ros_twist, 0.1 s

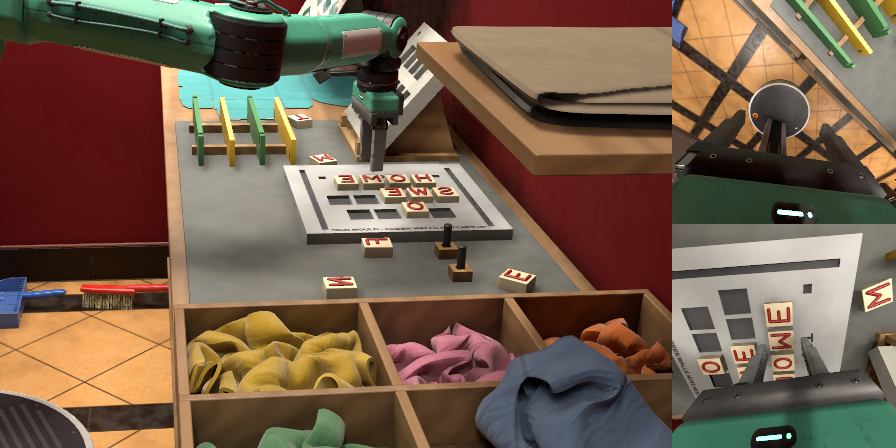R 691 -339 74, -1 1 -100, 25 97 0, 49. L 359 83 284, 0 0 -100, 17 -99 0, 110. Base. Camera -251 -1805 636, 48 80 -37, 87 -50 4

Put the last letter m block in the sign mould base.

right_twist: {linear: {x: 0.004, y: 0.257, z: 0.008}, angular: {x: 0.03, y: 0.03, z: 0.45}}
right_gripper: {position: 0.049}
left_twist: {linear: {x: 0.001, y: 0.004, z: 0.000}, angular: {x: 0.00, y: 0.00, z: 0.00}}
left_gripper: {position: 0.110}
cmd_vel: {linear: {x: 0.000, y: 0.000}, angular: {z: 0.00}}
